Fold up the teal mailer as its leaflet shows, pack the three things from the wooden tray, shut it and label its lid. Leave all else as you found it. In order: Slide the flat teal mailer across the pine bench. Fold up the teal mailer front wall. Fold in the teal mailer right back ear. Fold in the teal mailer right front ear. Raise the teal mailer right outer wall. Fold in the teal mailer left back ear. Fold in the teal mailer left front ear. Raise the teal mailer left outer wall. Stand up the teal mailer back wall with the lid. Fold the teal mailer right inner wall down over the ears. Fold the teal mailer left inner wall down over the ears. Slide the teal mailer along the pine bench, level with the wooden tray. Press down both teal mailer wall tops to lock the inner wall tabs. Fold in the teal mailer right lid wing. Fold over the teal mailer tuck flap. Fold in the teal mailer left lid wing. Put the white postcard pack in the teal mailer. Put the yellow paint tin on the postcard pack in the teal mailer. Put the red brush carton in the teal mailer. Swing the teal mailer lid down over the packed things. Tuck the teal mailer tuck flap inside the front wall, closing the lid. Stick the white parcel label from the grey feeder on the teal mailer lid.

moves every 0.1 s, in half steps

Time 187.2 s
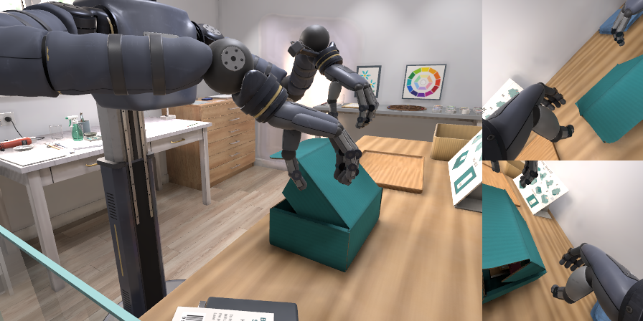C517 R529540358519598498598481508046t515516624i521577625m504578625r488578622l473579609e418494338 L559528422503600495430505572046t515484625i521423626m504423625r487422622l472420609e541515517

R531506472500480514500 L475472494514470511500e517468449
R531506472501480513500 L469478480511474511500
R531506472500480511500 L458486455507484507500
R530506470499480513500 L446494432504492501500
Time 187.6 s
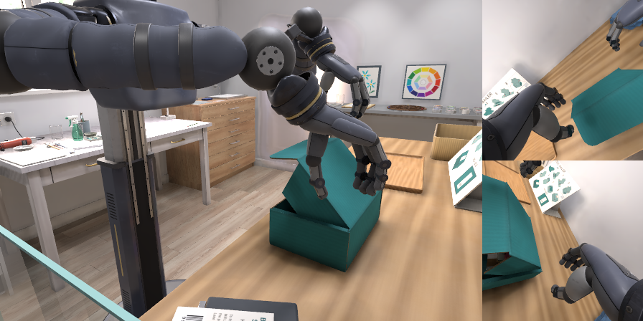C517 R536542352510600501597490523046t515516624i521577625m504578625r488578622l473579609e428493339 L551524416497600502420496559046t515484625i521423626m504423625r487422622l472420609e543511503

R530508470499480513500 L438498418
R524506476501482510500e547498518 L448500431
R511502489e525494509 L473500465
hold
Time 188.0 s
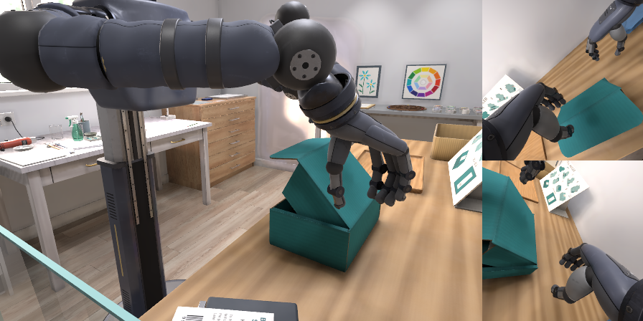C517 R540543347503600502594496533046t515516624i521577625m504578625r488578622l473579609e437492343 L542524404497600503419496559046t515484625i521423626m504423625r487422622l472420609e540510488

hold
hold
hold
hold
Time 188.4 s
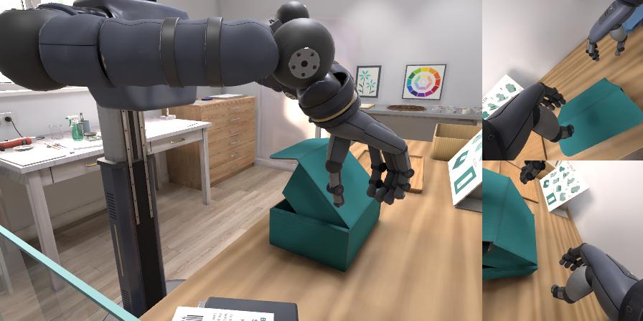C517 R540542348504600502595496532046t515516624i521577625m504578625r488578622l473579609e437492343 L542524404497600503419496559046t515484625i521423626m504423625r487422622l472420609e540510488

L500502497
R500500500
hold
hold
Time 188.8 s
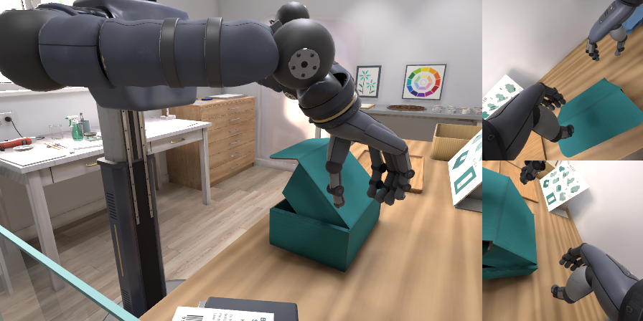C517 R540543348504600502595496532046t515516624i521577625m504578625r488578622l473579609e437492343 L542524404497600503419496559046t515484625i521423626m504423625r487422622l472420609e540510488

R510526524 L487510490499500499500t500498500i500502500m500502500r500502500l500502500
R520552548 L475520477497500497500t501495500i500503500m500501500
R520566554 L470526473496500496500t500498500i500502500m500502500
R514570542 L473526473496500496500
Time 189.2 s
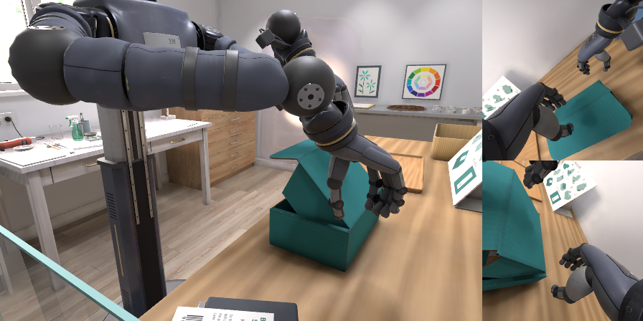C517 R543554357503600502595496532046t515516624i521577625m504578625r488578622l473579609e440496345 L537528399499600501419499559041t515481625i521425626m504424625r487424622l472422609e538513485

R504578527 L472526475497500494500e489508483
R496576513 L470526476497500494500e494498486
R493554507 L477530489494500494500e497504500
R494526503 L484536501492500492500
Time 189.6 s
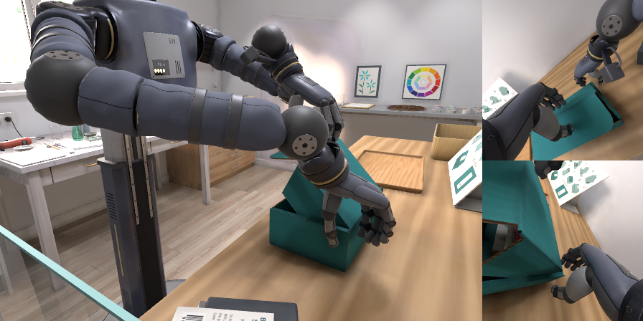C517 R543567359504600502595496532046t515516624i521577625m504578625r488578622l473579609e442504348 L532535395504600497419505559042t515482625i521425626m504425625r487424622l472422609e537514483

R497510503 L490534510489500483500
R496508504 L492526511483500477500
R497506503 L492520508480500475500
L493518504480500472500
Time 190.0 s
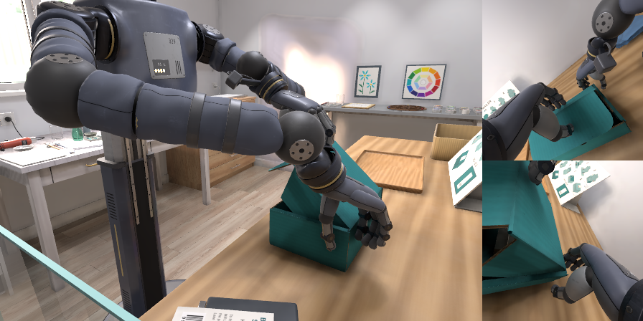C517 R542569360504600502595496532046t515516624i521577625m504578625r488578622l473579609e441505348 L531540397521597485422526557042t515482625i521425626m504425625r487424622l472422609e536519489

L494518503480500472500
L496518504480500472500
L499518504480500472500t501498500e494516520
L497518503480500472500e494514517
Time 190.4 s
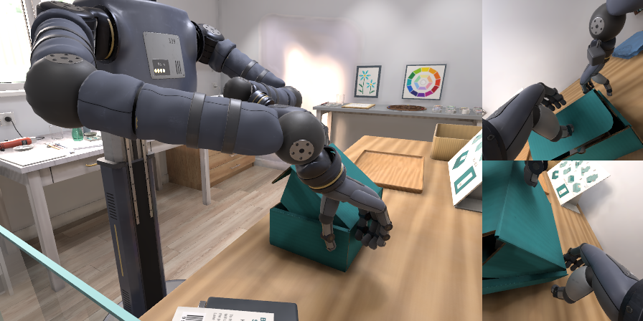C517 R542569360504600502595496532046t515516624i521577625m504578625r488578622l473579609e441505348 L530543397540587471430550551043t515483625i521425626m504425625r487424622l472422609e534524493

L499520501480500472500t500498499e491518514
L499520501479500470500e489520514
L501520501479498470500e489520511
Ri501500500 L501522501479498470500t501498500e487520510
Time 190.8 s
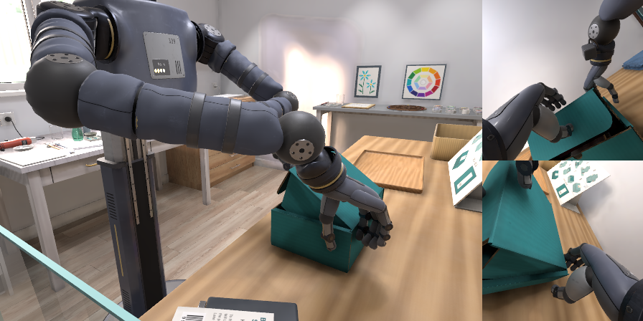C517 R542569360504600502595496532046t515516624i520578625m504578625r488578622l473579609e441505348 L530546397558571459443571542041t515482624i521425626m504425625r487424622l472422609e532528496

L501522501479500470500e486518506
Ri501499500 L501520501480500475500
R501502501500498500500 L503512500489500483500
Lt501500501
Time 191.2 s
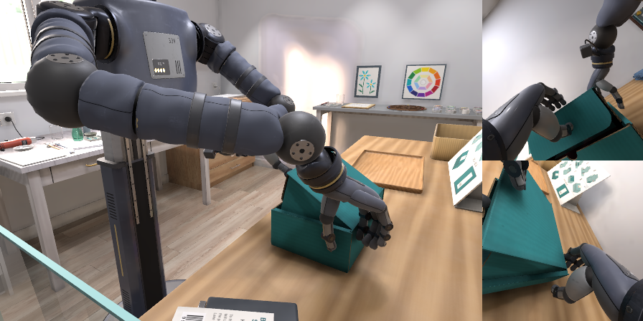C517 R542569360504600502594496533046t515516624i521578625m504578625r488578622l473579609e441505348 L530548397567556451455583533040t515480624i521425626m504425625r487424622l472422609e530531497

L506504497t501501501
Ri500499500
L506502497
L504506499497498497500t501502500
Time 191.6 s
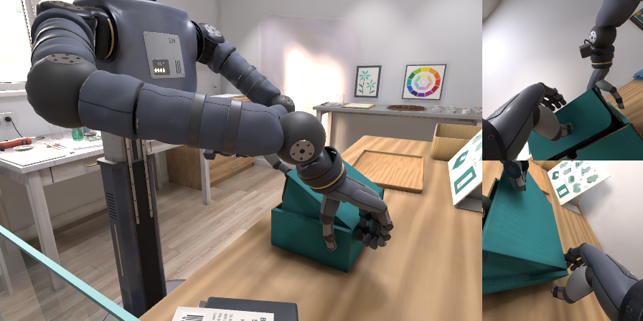C517 R542569360504600502594496533046t515516624i521577625m504578625r488578622l473579609e441505348 L530548397567556451455583533041t515481624i521425626m504425625r487424622l472422609e530531497

L501520501493500493500
Ri501499500 L496532504492500489500
L494532506
L494526506503500503500
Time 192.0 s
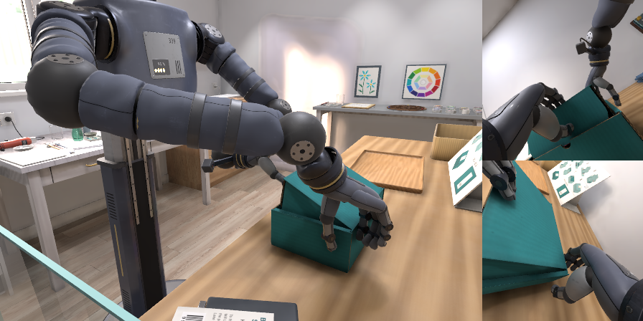C517 R542569360504600502594496533046t515516624i521577625m504578625r488578622l473579609e441505348 L528554398570550449460586530042t515482624i521425626m504425625r487424622l472422609e527534498

Ri501498500 L496514504511500514500
L497508503516498521500e507494501
L496506504518498524500i501501500e508492500
R501496499i500499500 L494508506520500525500t499500500
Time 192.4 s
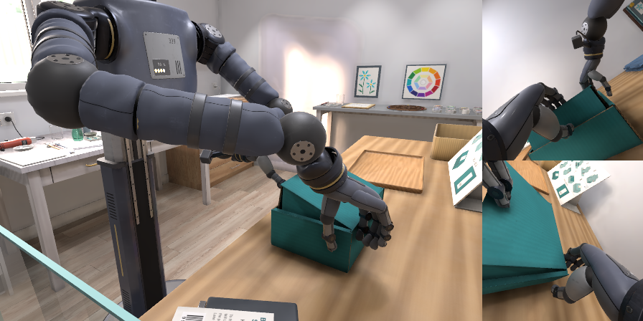C517 R542569360504600502594496533046t515516624i521577625m504578625r488578622l473579609e441505348 L526556399561566456447575539043t516482624i521424626m504424625r487424622l472422609e528533498

R507482493 L494512506520500528500
R513466490 L494518506521500530500
R513458490 L494524506521500527500i500502499e504496499
R508458492500502500500i500501500 L493528504518500524500e504496496
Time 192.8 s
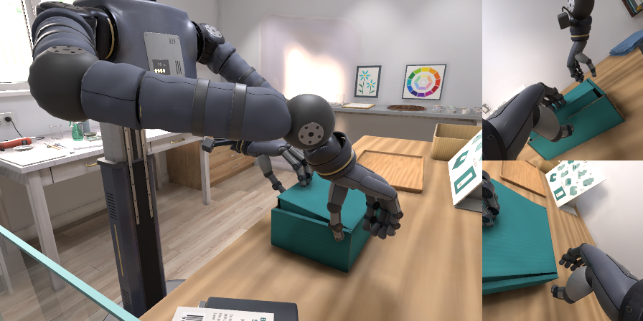C517 R545562358504600502594496533046t515516624i521576625m504578625r488578622l473579609e443502348 L525561401545583467433556549043t515482624i522425625m504423626r487424622l472422609e529533499

R506456494 L494528503514500520500m499502499
R501454499e500472492 L494524503510500513500
R500452500e500472492 L497520503m500503499
R496458499499502499500e493478490 L500508500i500499501m500503500
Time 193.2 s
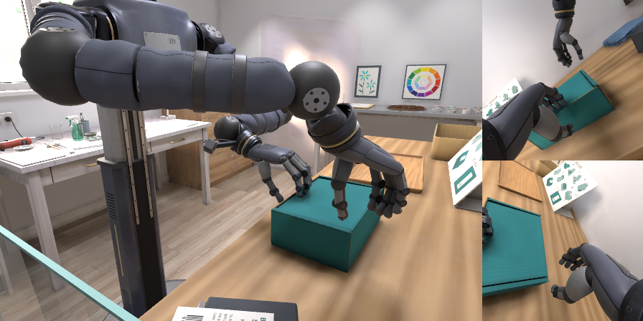C517 R545552358504600502595496532046t515516624i521577625m504578625r488578622l473579609e443497346 L524566402539588472429548552043t515482624i521426625m503423625r487424622l472422609e528533499

R487474496499508496500e476486484 L501482501
R479488493501514493500e463492480 L507464501503504503500
R475496491500518492500 L518460504504512504500m501500500
R476496493500518492500 L530466510507520504500
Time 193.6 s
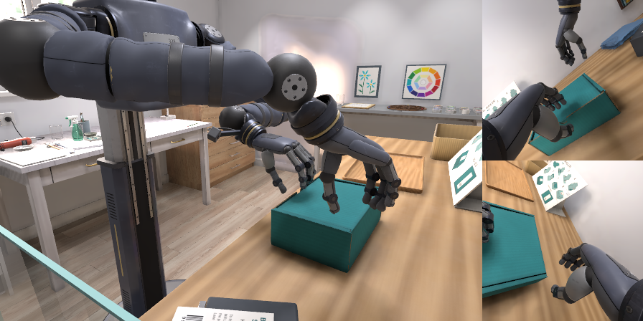C517 R541549356509600500597491522046t515516624i521577625m504578625r488578622l473579609e436495342 L526559402535589472432545558042t515482624i521425626m504426625r487424622l472422609e531530500

R476494496501518490500 L541472516510526504500m500499500
R476494496501518490500 L545478517511530506500m500499500
R476494493500518492500 L545480517513532507500
R475494491500516492500 L545480517513534507500e537430551
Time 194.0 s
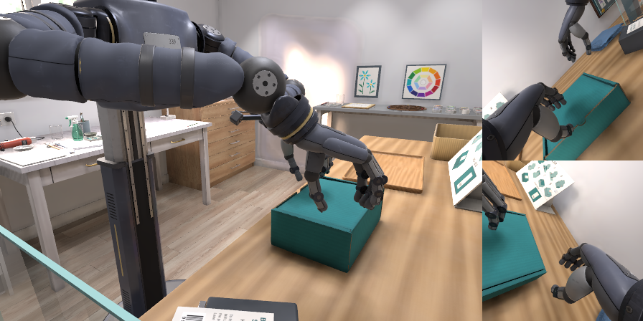C517 R536548355516599499598484508046t515516624i521577625m504578625r488578622l473579609e427494339 L535555406525593474446536576042t515482624i521425626m504425625r487424622l472422609e540519511

R476494493501516490500 L547478516513532507500
R476494493501518490500 L547478516513532507500
R476496493500518492500 L545480517513532507500
R476496493500518492500 L545480517513532507500
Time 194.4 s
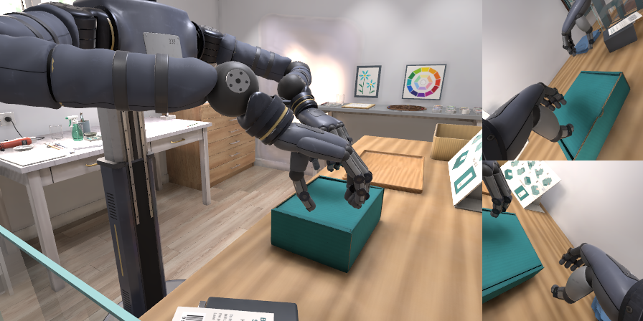C517 R531546353523597497597476495046t515516624i521577625m504578625r488578622l473579609e419496338 L545550410515597478465525590043t515482624i521425626m504425625r487424622l472422609e546504520

R475496494500518492500 L547480516513532507500
R476494493500518492500 L545480514513532507500
R476494493500518492500 L544480516513532507500
R476496493500518492500 L545480517513532507500
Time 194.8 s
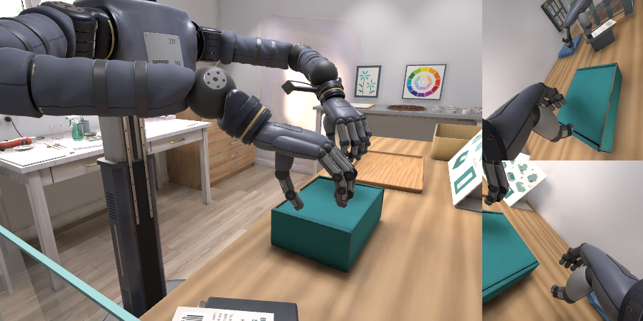C517 R526545351529595493594470482046t515516624i521577625m504578625r488578622l473579609e412499338 L555546413506599485486515598043t515482624i521425626m504425625r487424622l472422609e549490523

R476496493500518489500 L547478516513532507500e506458492
R480496494500514492500 L537480511510530507500e504476484
R489498497500508497500 L520490506506518506500
L504498501
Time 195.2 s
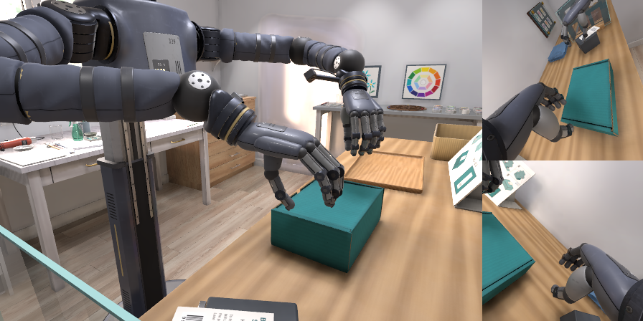C517 R522544350533594490590466474046t515516624i521577625m504578625r488578622l473579609e407501338 L561543415500600491502509600043t515482624i521425626m504425625r487424622l472422609e550484521

R499500501500500500500
hold
R500500500
hold
L499500501
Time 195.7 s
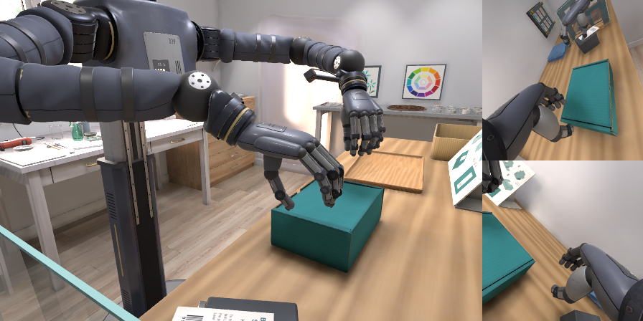C517 R522545350533594490590466474046t515516624i521577625m504578625r488578622l473579609e407501338 L561543415500600491502509600043t515482624i521425626m504425625r487424622l472422609e550484521

hold
L499498501
hold
hold
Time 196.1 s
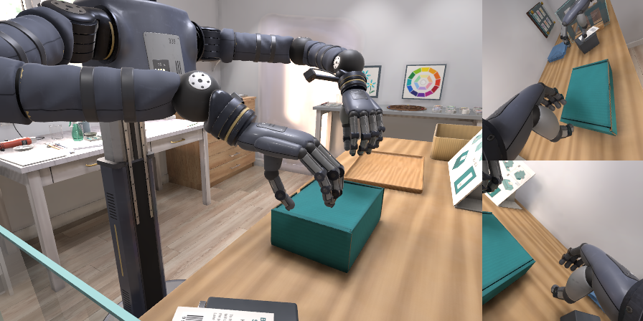C517 R522545350533594490590466474046t515516624i521577625m504578625r488578622l473579609e407501338 L561543416500600491502509600043t515482624i521425626m504425625r487424622l472422609e550484521

R460500483499504496500t500501500i500498500m500499500r500498500
R419500465497506492500t500510500i500495500m500490500r500495500l500491500
R400500456494508489500r500495500
R401500457496508487500t500504500i500495500m500495500r500495500l500497500
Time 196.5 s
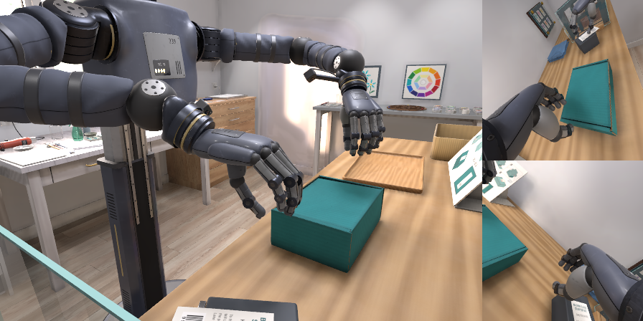C517 R506544343539591486586459471031t515525624i521572625m504569625r488573622l473572609e391499339 L561543415500600491502509600043t515482624i521425626m504425625r487424622l472422609e550484521

R405502459497506489500t500503500i500495500m500497500r500495500l500497500
R410502457497506492500t500501500i500499500m500499500r500495500
R410502457496508490500t501512497i499494498m500496499
R407500457496508490500t500502500i500498500m500499500
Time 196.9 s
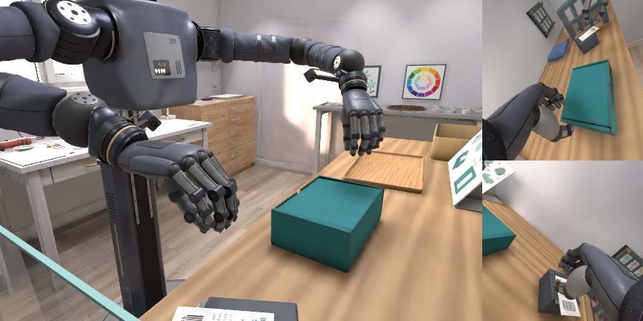C517 R486545333545587481581451468022t516530623i521567624m504566625r488568622l473570610e371489344 L561543416500600491502509600043t515482624i521425626m504425625r487424622l472422609e550484521

R405500459496508490500t501510497i500493498m500497499
R408500456496508490500t499495502i500501501m500501501
R412504457497508489500
R425508459496506487500e470462521
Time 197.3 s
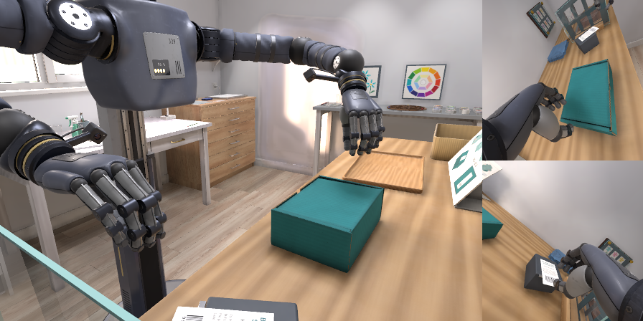C517 R466545324550583476575444465024t515528624i521567625m504567625r488568622l473570610e360474349 L561543416500600491502509600043t515482624i521425626m504425625r487424622l472422609e550484521

R468524462493504484500
R509536466493502482500t500499500
R518530479496500487500
L501502499
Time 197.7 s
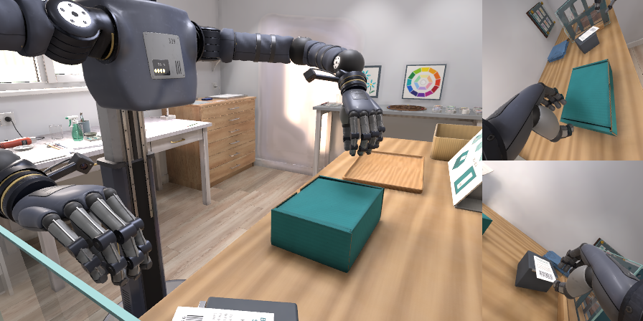C517 R466551318558576472569435466026t515526625i521567625m504567625r488568622l473570610e361478348 L561543415500600491502509600043t515482624i521425626m504425625r487424622l472422609e550484521

hold
hold
hold
hold
